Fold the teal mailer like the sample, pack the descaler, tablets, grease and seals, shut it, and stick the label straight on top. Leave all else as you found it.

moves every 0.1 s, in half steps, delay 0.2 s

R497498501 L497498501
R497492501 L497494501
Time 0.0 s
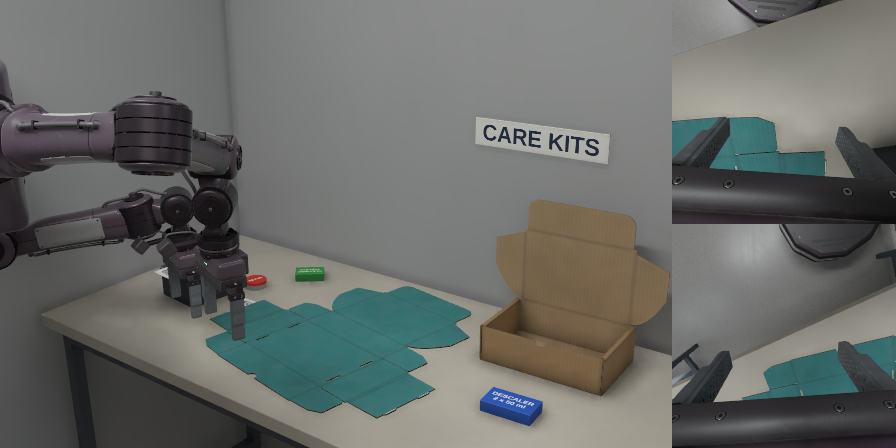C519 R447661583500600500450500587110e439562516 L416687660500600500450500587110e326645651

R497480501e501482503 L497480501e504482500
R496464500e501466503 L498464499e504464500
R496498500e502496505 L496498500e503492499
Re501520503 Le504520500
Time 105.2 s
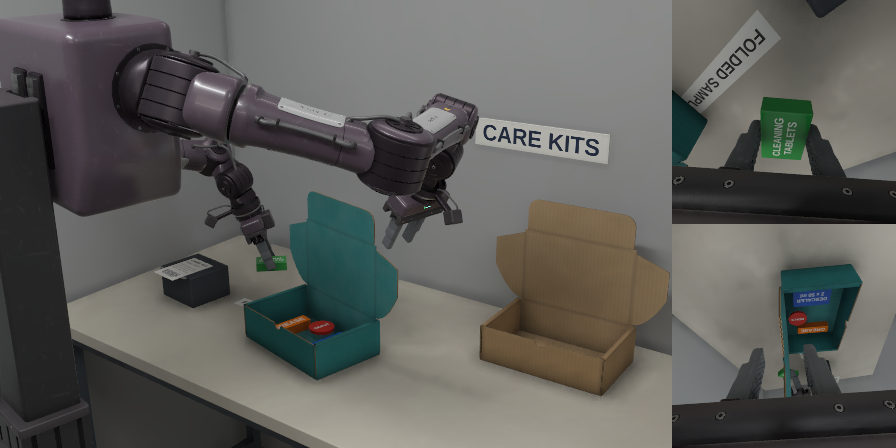C519 R523643631468586540422500437040e516576535 L456688716533594503489500599044e366607681

L516476405500478500500
L513476403500480500500
L513474403500480500500
L513476403498478499500
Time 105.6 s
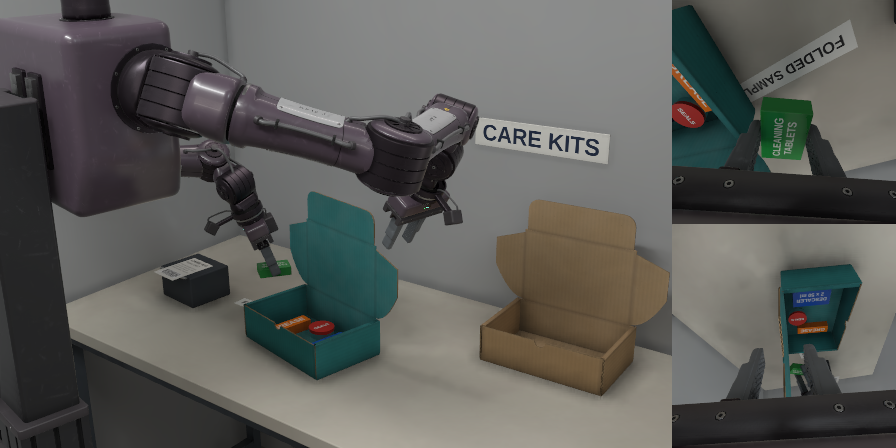C519 R523643631468586540422500437040e516576535 L460682695532594510473500596044e361612675

L516482402500478500500
L518490402500480500500
L525502406500480500500
L528520412500478500500
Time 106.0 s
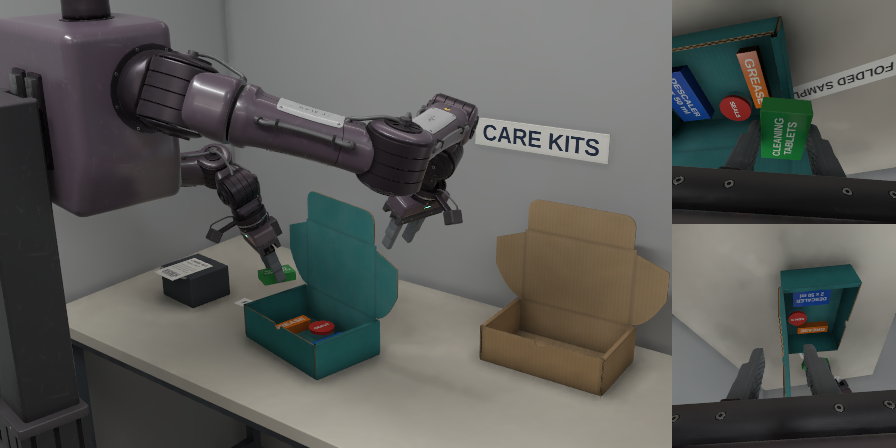C519 R523643631468586540422500437040e516576535 L463678673530594515457500590044e363618666

L529546431500478500500
L528570452498480499500
L524588479498488499500e547488523
L518592501501494498500
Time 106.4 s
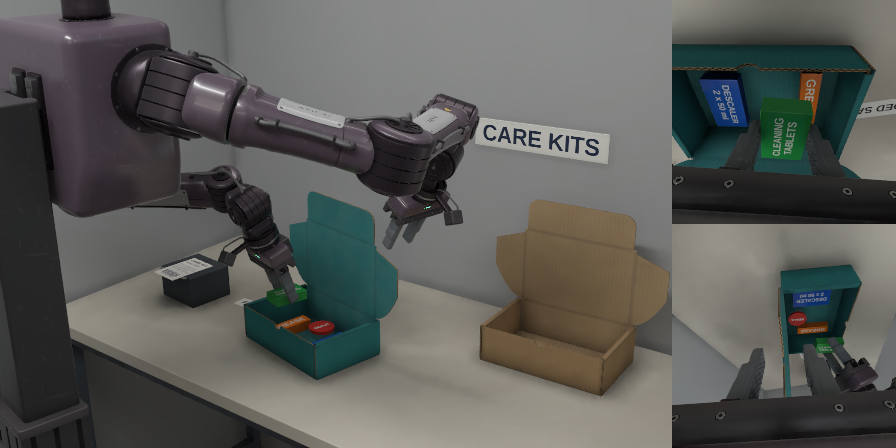C519 R523643631468586540422500437040e516576535 L470683654527594520443499582044e370622660

L509576512
L504552509499500497509
L501526505
L498506503500502500500
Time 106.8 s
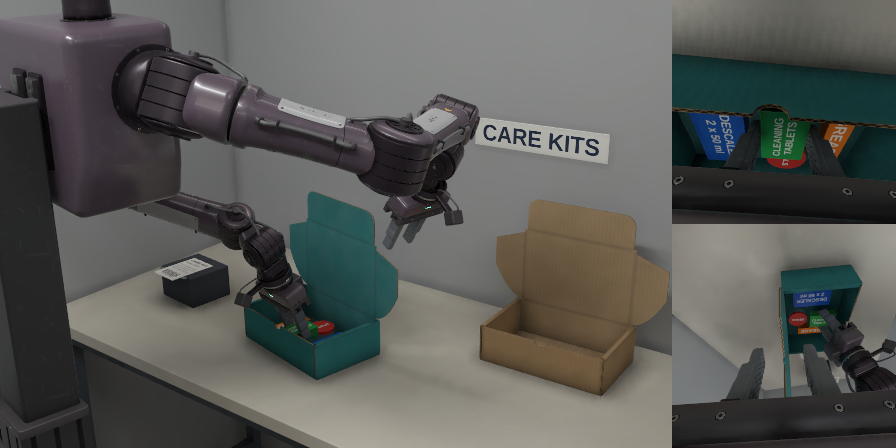C519 R523643631468586540422500437040e516576535 L474701652526594522437499578044e379620663

hold
hold
hold
hold
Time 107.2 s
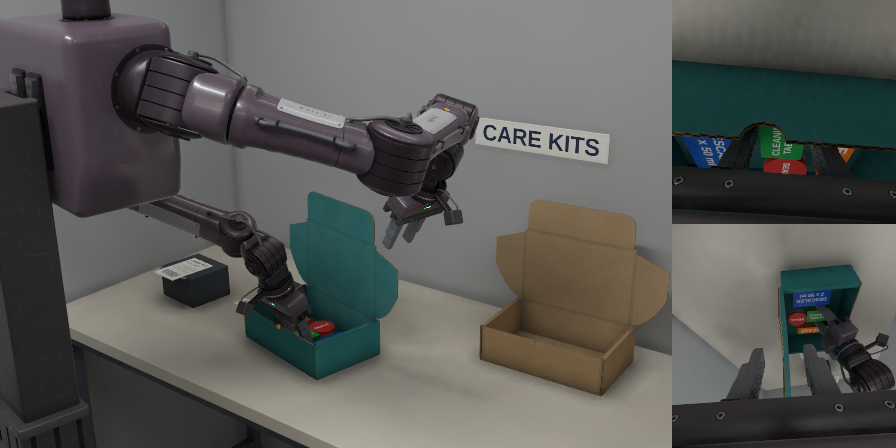C519 R523643631468586540422500437040e516576535 L475705653526594522438500578053e380620663

R496498500
R495498501 L497500501
hold
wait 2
R500538500 L491456492
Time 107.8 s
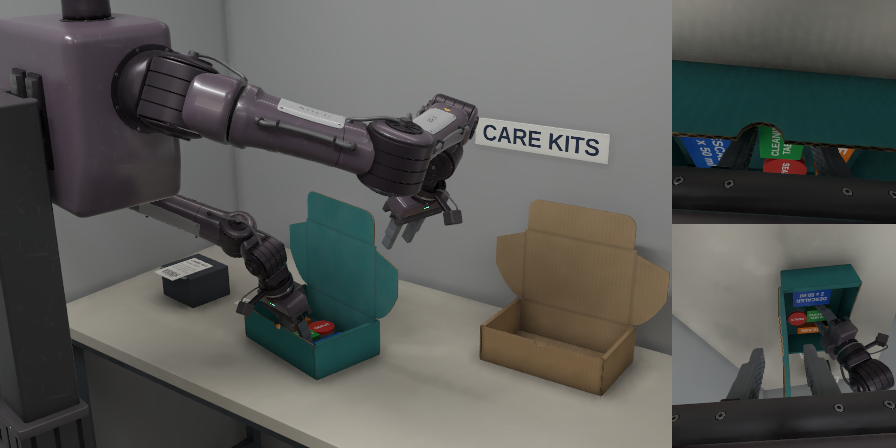C519 R523643631468586540422500437040e516576535 L475705653526594522438500578053e380620663

R500570500 L484414488498502499500
R497550501 L481406493499518497500
R497514501500500500500 L480414502500534496497e465492516
L480422518500542496500
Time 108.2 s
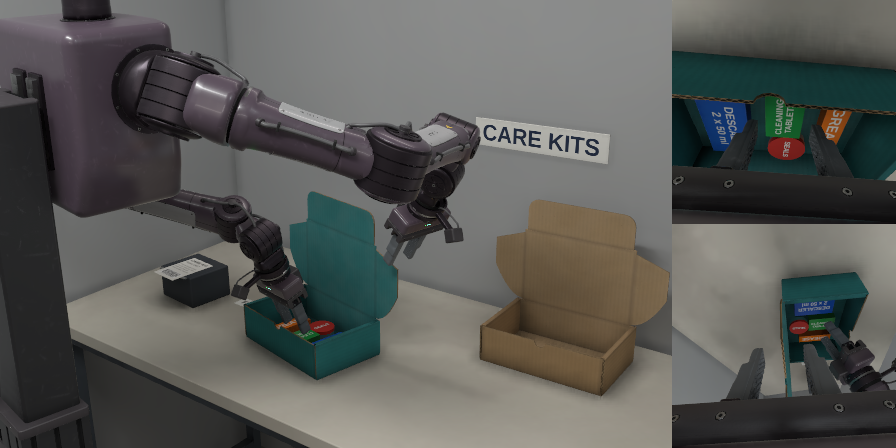C519 R523653631468586540422500437040e515579537 L473693651528594520440501580053e376620663

L480430534499544495500
L477440547499546495500
L475446555499546495500
L475450557499544495500
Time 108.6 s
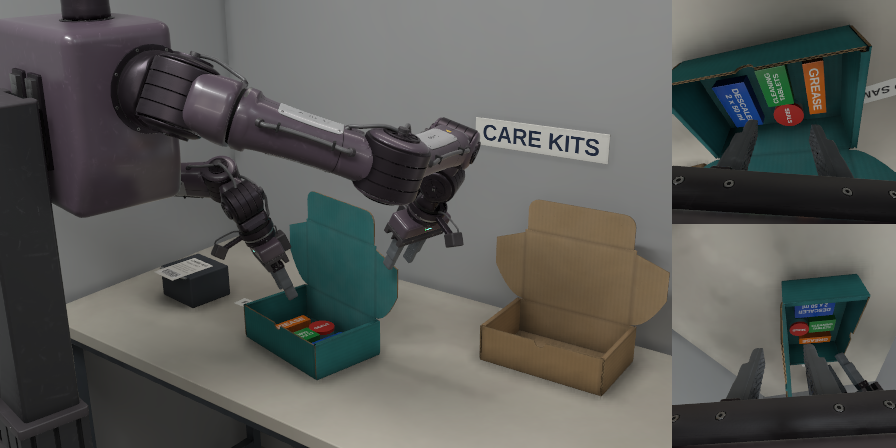C519 R523653631467586540422500437040e515580537 L469677656537593510468503595053e367618668

L476454560500544493500
L475456562500546493500
L475456562499546495497
L478458561499544495500
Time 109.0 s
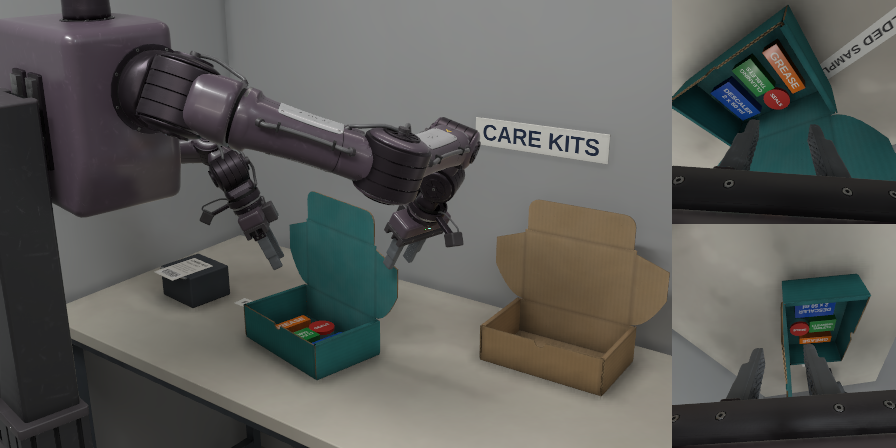C519 R523653631468586540422500437040e515580537 L464666670542591495503504600050e360610677

L482458562499544495497e503448541
L486458564499546495500e516438549
L494460566500546493497e529440545
L511468564500544493500e554450539
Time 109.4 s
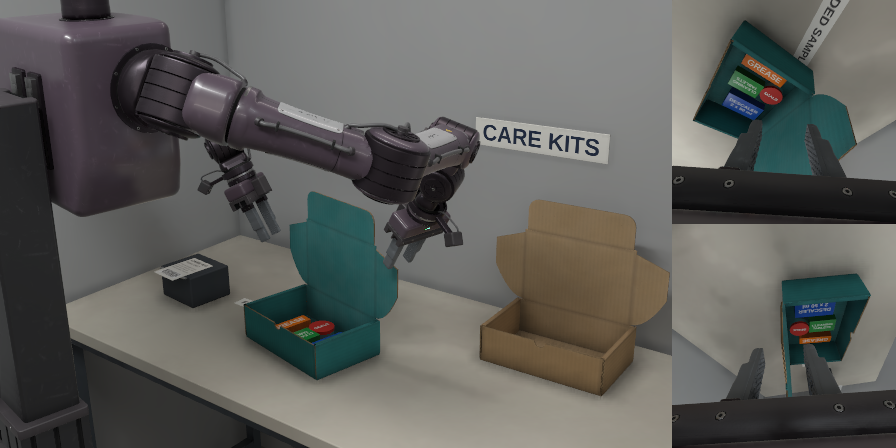C519 R523653631468586540422500437040e515580537 L460657684541589480538504593044e357599686

L527478560499544495500e580452533
L537500543499544495500e597458525
L539516525501542494500e600466512
L524512510502526497500e568478503
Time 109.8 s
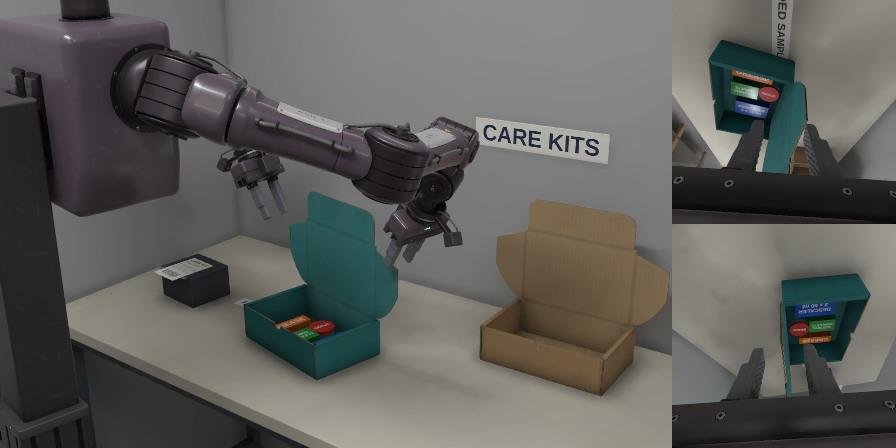C519 R523653632468586540422500437040e515580537 L463651698536586465567502574041e368587695

hold
hold
hold
R496498500
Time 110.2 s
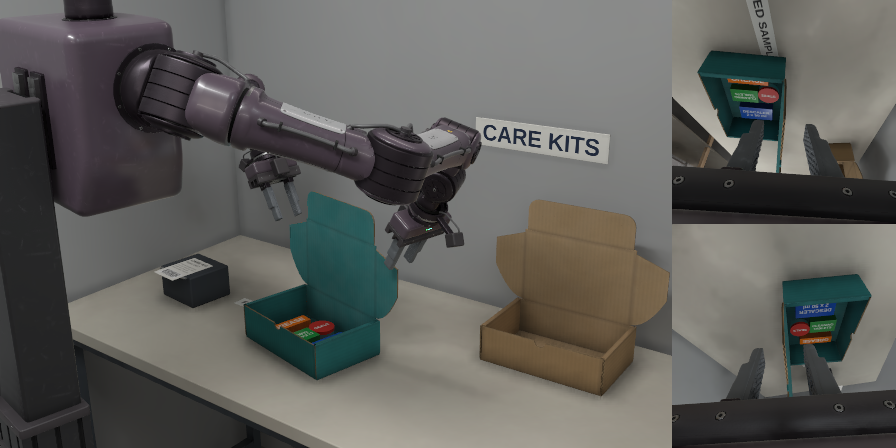C519 R524654631468586540422500437040e515580537 L468654701532586459578501562041e380582696

hold
L501500498
L502500497
hold
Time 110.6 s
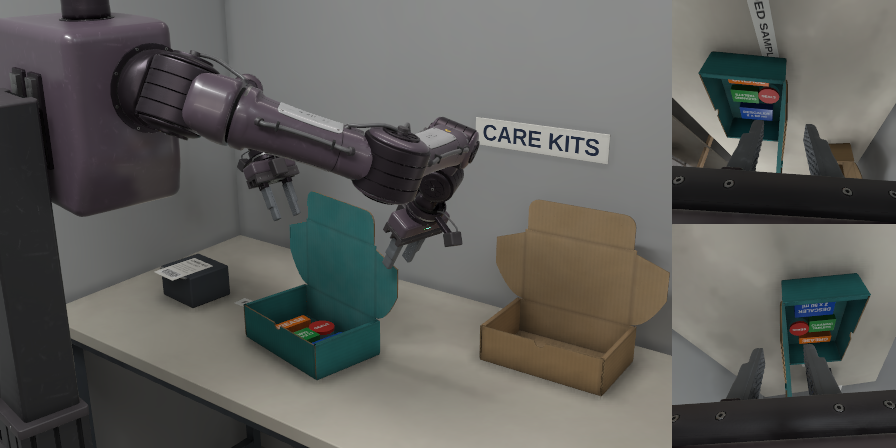C519 R523653632468586540422500437040e515580537 L468654701532586460578500562041e380582696

hold
hold
L497498498
R492516505 L502514489
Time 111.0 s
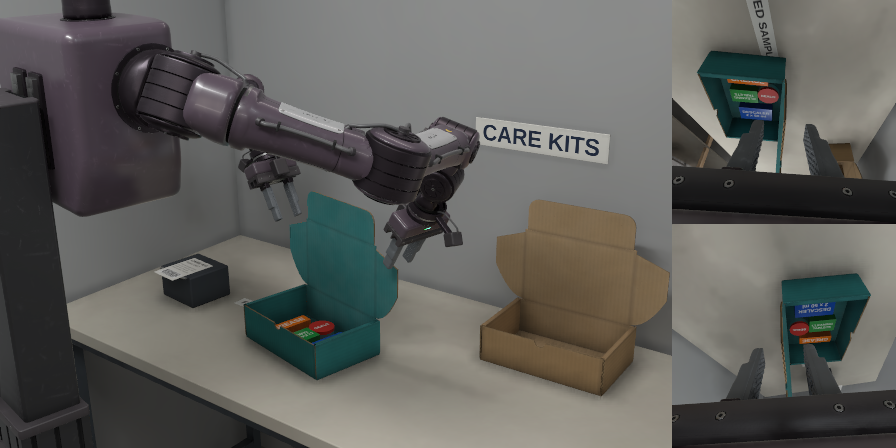C519 R523653632468586540422500437040e515580537 L468654701532586460578500562041e380582696

R480544518499500502500 L513542473e519504495
R472564528499500502494 L521562464499500502494e533508491
R471570529 L525566466e540518484
R478552522 L516552472
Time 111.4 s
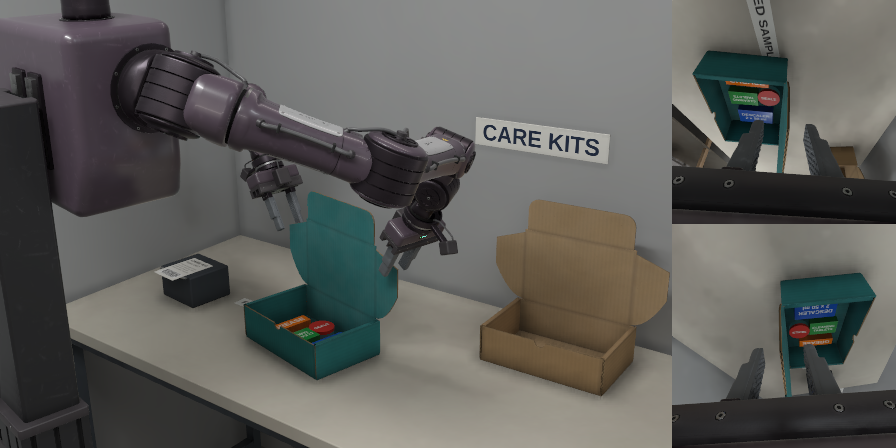C519 R520660635467586540422499437040e514582539 L470660697532586459578501562041e381583696

R488522509 L505524484
R494502499501500498494 L499502495501500498494
hold
R499498497500500500494 L497496498500500500494
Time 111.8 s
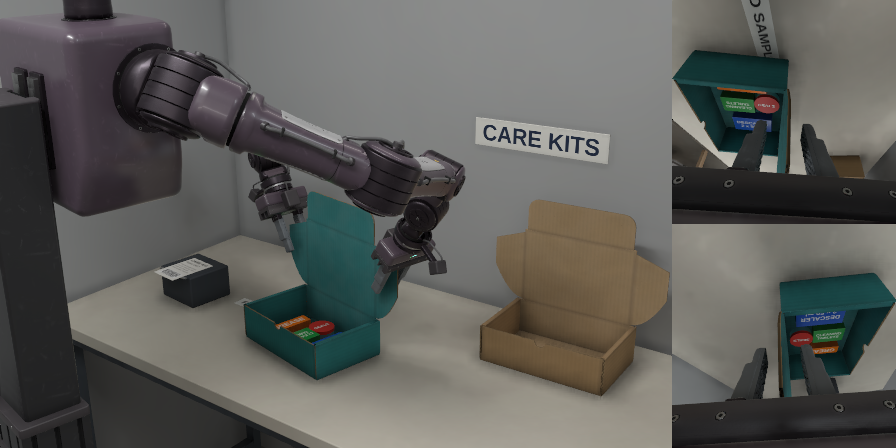C519 R517669639467586540422499437028e512587545 L474669693531586459578501562030e386586693

hold
R498498499500500500494 L501498498500500500494
L499498497
R498498496500500500494 L497498498500500500494
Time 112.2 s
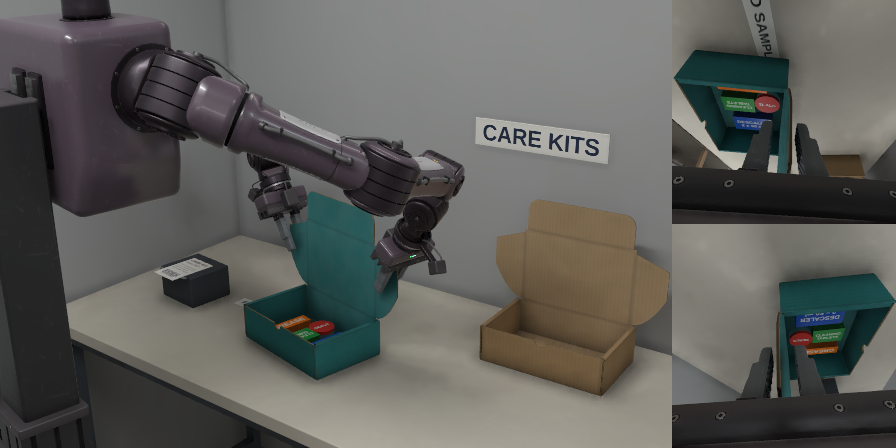C519 R517669639467586540422499437016e512587545 L474669693531586459578501562018e386586693

hold
R498498499500500500497 L497498498501500498497
R498498499
R498498499500500500497 L499498497500500500497
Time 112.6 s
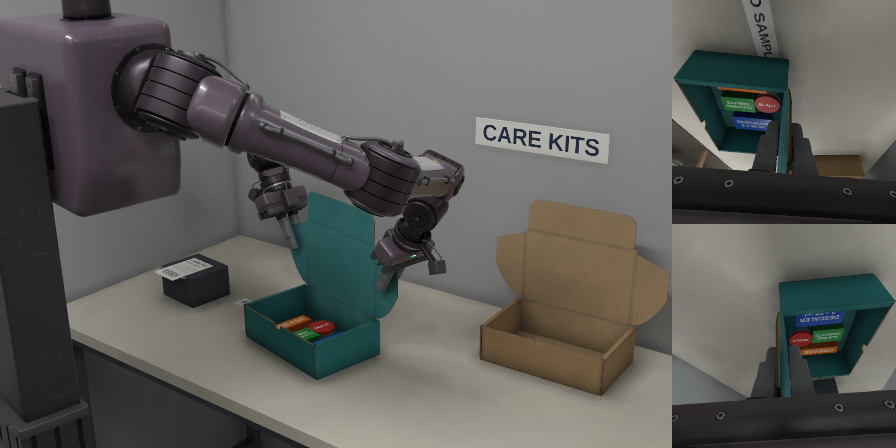C519 R517669638467586540422499437004e512587545 L474669693531586459578501562006e386586693

L499498497
hold
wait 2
R497498498500500500504
R495498497500512500500 L496498495500488500500
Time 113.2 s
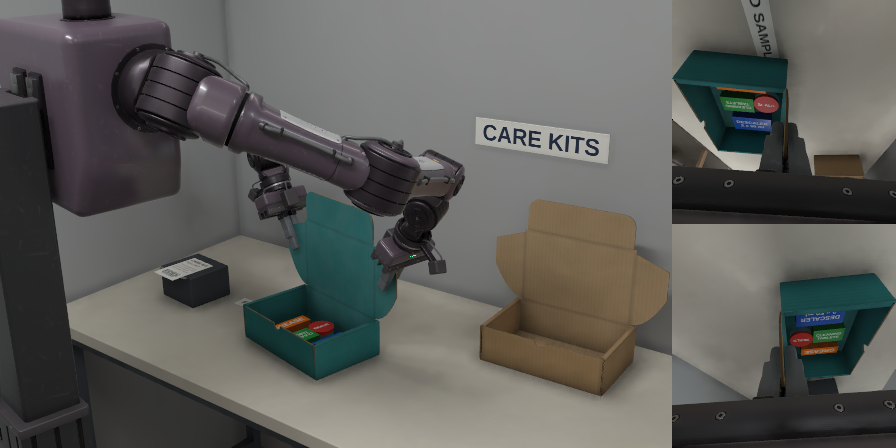C519 R517669638467586539422499437002e512587545 L474669693531586459578501562003e386586693

R491500495500532500500 L493498491500468500500
R486498492500548500500 L489498487501452498500
R483498490500556500500 L489498484501444498500
R483500493500558500500 L490498485500442500500
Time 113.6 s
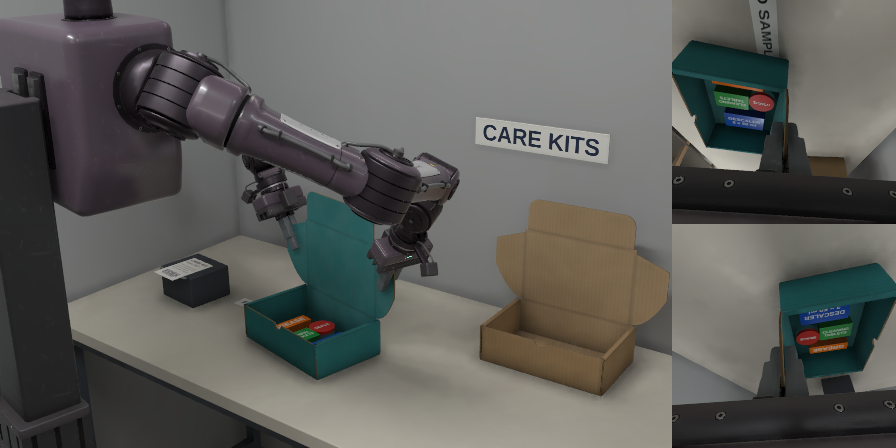C519 R517669638474586544413499451002e511588540 L473669692537586465567501574003e381588694

R486500496500558500500 L495500485500442500500
R487500499498560499500 L498500487500440500500
R487500502498558499500e488516493 L498500487500442500500
R486500501500558500500e489518503 L499500486500442500500
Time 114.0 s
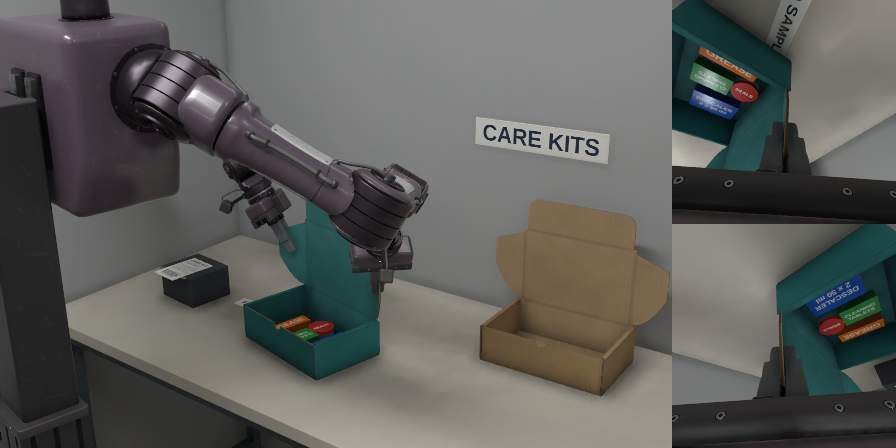C519 R513669637496586551400499493003e508593529 L471669689549586485528501596003e365592692

R485500503500558500500 L499500486500442500500
R486500504498558499500 L499500486500442500500
R488500505497558501500 L502500485500442500500e519526483
R488500505498558499500 L505500487500442500500e529528482
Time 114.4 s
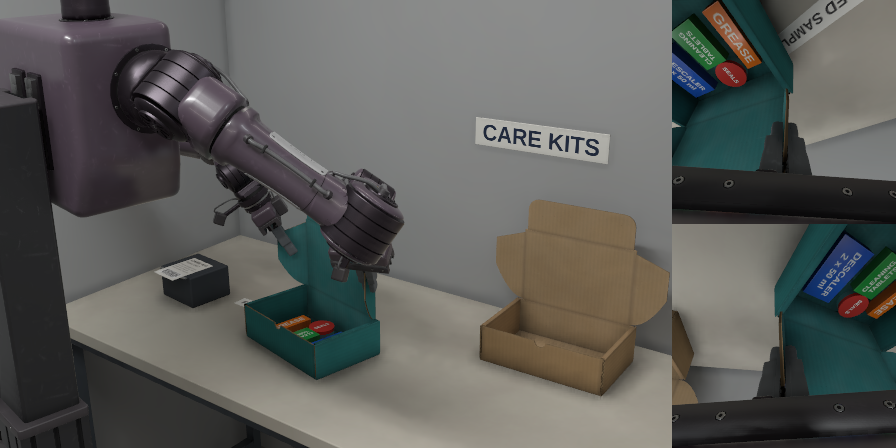C519 R510669638519586547408500538003e505597527 L471669686550586508483500599003e360596689

R489500507498558499500 L506500490500442500500
R490500508498556499500 L506500490500444500500
R493500508498552499500 L505500491500448500500
R494500503498538499500 L504500493500462500500
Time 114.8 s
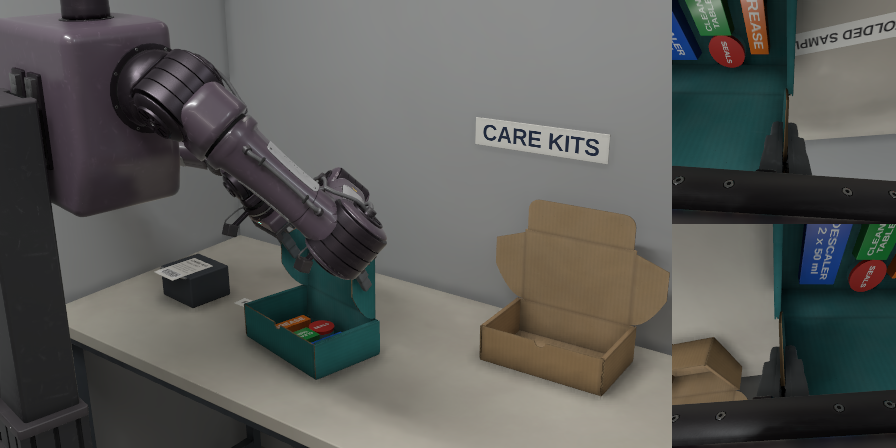C519 R508669639538586534434500575003e499605535 L473669683541586530442500581003e365603684

hold
R503500495500490500500 L496500502500508500500
R505500491500466500500 L491500507500534500500
R509500489500450500540e547452463 L491500511500550500540
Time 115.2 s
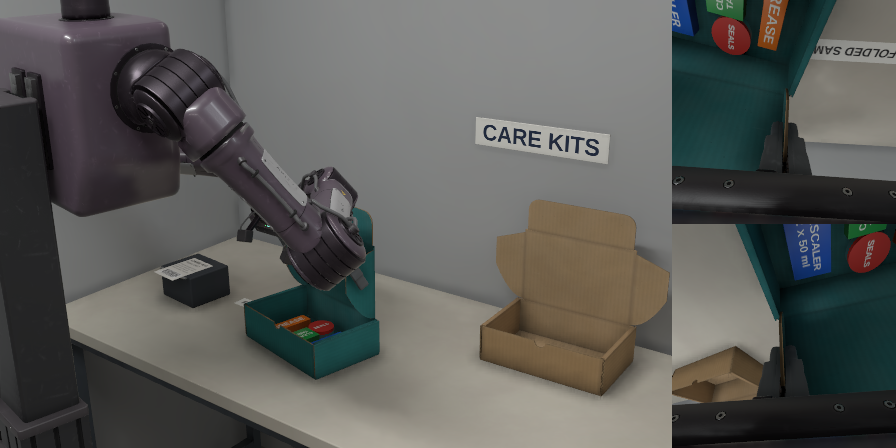C519 R507669641544586525450500587003e492613542 L473669682534586538426500567003e371610678

R510500487500444500540e547448460 L491500511500556500540
R512500488500442500540e535454460 L493500512500558500540
R511500490500442500540e525460469 L493500512500560500540
R511500490500442500540 L494500510500558500540
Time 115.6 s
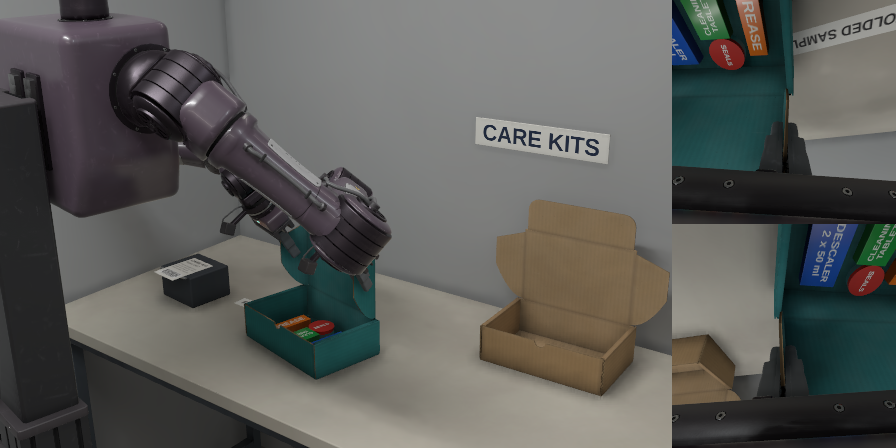C519 R509669639531586540422499562003e501603534 L472669685546586522456500590003e364602685

R511498493500444500539 L497498510500556500527
R508482486500454500500 L488482509500548500500
R503456472500466500500 L472456509500534500500
R503436460504470500500 L461436512499528495500
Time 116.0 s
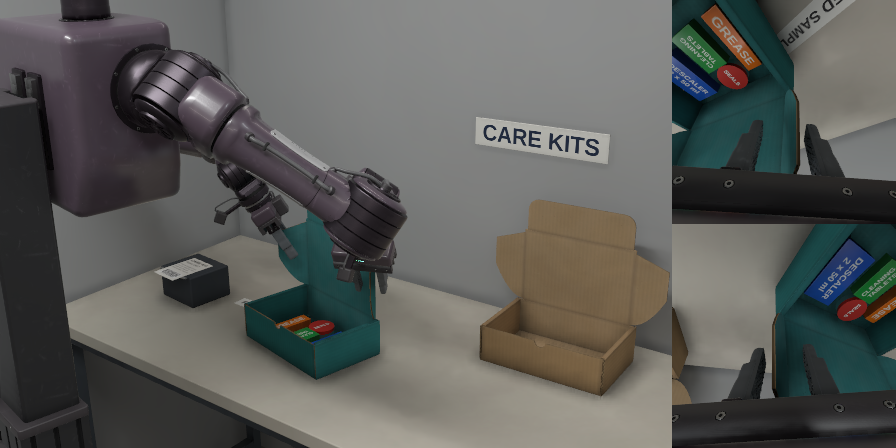C519 R511669637512586549403499524043e506596527 L471669687551586500498500600043e361595689

R509430454512466500500 L457430519498534487500
R509448461512470500500 L467448517498530487500
R506476482507486500500 L486476508
L498496503498502499500e504492505
